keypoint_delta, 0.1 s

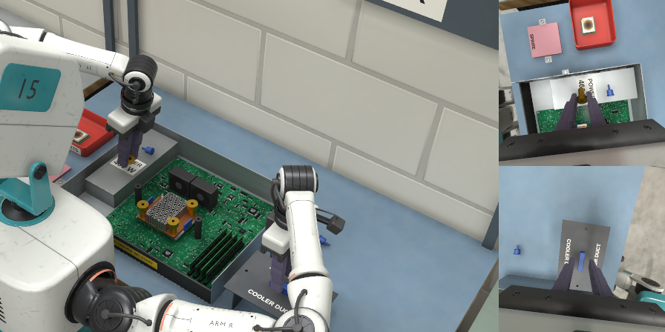R 148 1184 1007, 0 100 0, -56 0 -83, 35. L -196 1192 1354, -15 98 10, 56 0 83, 23. Base. Camera 1265, 5 66 75, 100 -7 0

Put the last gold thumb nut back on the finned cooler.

R500500500500500500500500500 L477496516529503451555503489 B500500500
